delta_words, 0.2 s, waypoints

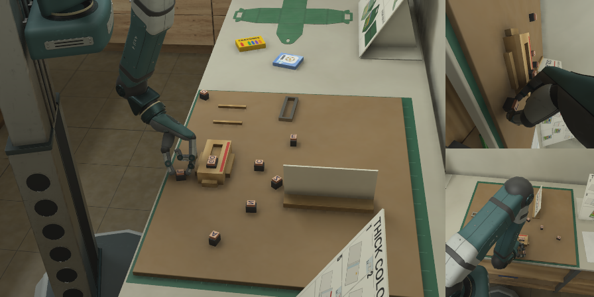R -158 922 1169, -3 80 -60, 100 0 -5, 12, tips 15 27 125, 15 66 126, 7 43 74. Base. Camera 960, -4 59 80, 100 6 0

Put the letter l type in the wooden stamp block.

R right 1 down 2 tipaway 0 close 7t500503500i500493500m500500500 B500500500
